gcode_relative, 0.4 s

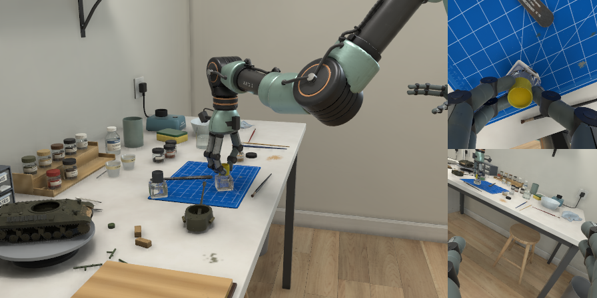R 499 -356 899, 36 92 -15, 90 -30 33, 126, tips 0 -75 146, 12 74 147, -12 74 147. L 455 445 808, 0 1 -100, 28 -96 -1, 15, tips 0 16 144, 12 -16 146, -12 -16 146. Camera -452 976 1162, 83 -48 -28, -50 -86 0

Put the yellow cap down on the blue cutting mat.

T1 G91 G1 X-0.1 Y-0.1 Z0.0
T2 G91 G1 X1.3 Y0.6 Z0.2 A-0.3 B-0.3 C45.8 S0.6
